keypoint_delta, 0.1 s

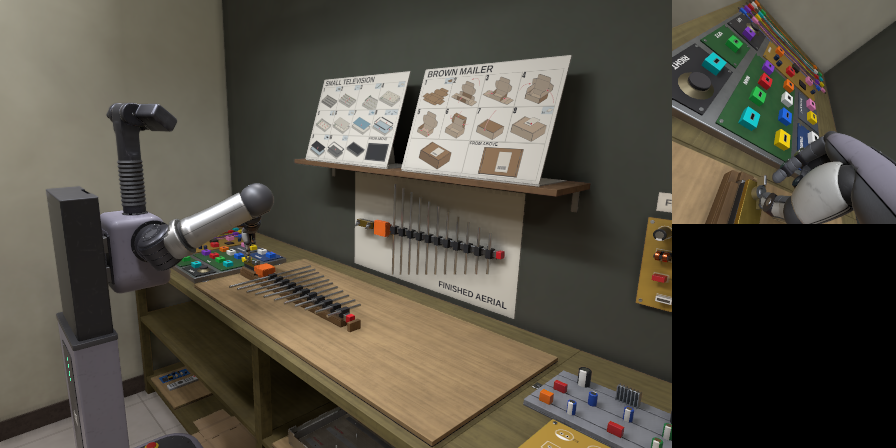R -318 468 1610, 0 100 0, -27 0 96, 6, tips 12 26 104, 13 52 105, 6 36 62, -8 34 55. Base. Camera 572, 0 22 98, 100 0 0

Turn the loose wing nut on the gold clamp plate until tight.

R501500499514501505486501498t500500500i499500500m500500500r500500500 B500500500
